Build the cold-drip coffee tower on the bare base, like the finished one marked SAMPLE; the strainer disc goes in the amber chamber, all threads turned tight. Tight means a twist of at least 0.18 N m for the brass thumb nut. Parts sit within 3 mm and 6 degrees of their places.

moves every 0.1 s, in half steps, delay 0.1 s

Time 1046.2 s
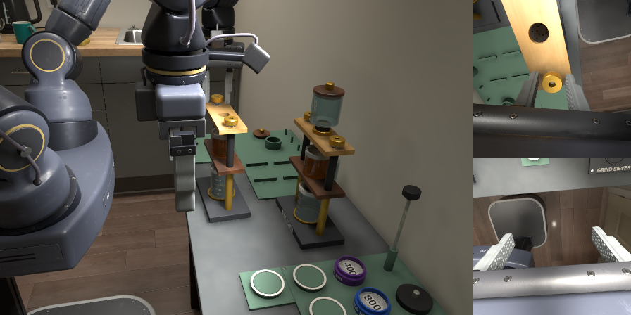C528 R486560346500600500523500403110e416479318 L492569447500600500403500477036e434484493

L498498499501384498500
L498498499500382500500e490486483
L498498499498384499500
L498498501500384500500
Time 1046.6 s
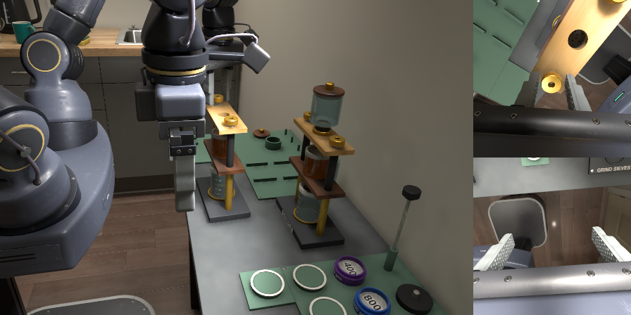C528 R486560346500600500523500403110e416479318 L492569447500600500442500419036e432481489

L498500501500382500500
L498500499500384500500
L498498501500384500500
L498498501500382500500
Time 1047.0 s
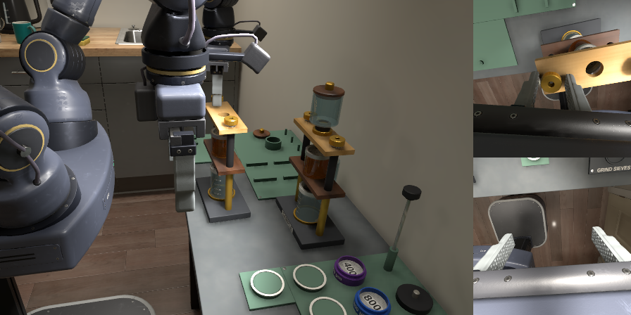C528 R486560346500600500523500403110e416479318 L492569447500600500520500402036e431478484

L498498501501382498500
L498500499500386500500e494492484
L498498499500384500500
L498500501500382500500
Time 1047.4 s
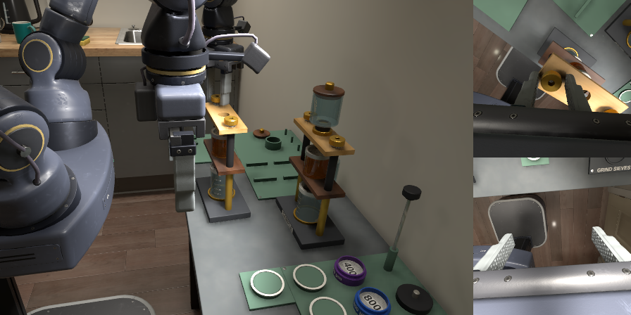C528 R486560346500600500523500403110e416479318 L492569447500600500586500449036e429476480

L498498501501384498500
L496500501500382500500
L498498499500382500500
L498498501500384500500
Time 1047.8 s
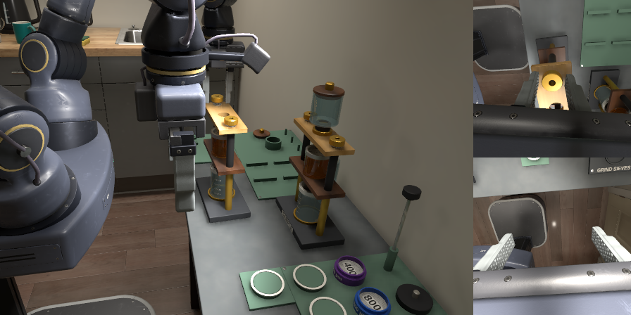C528 R486560346500600500523500403110e416479318 L492569447500600500593500538036e428475475

L498498499501406498500
L498500501500452500500
L498500501500486500500
hold
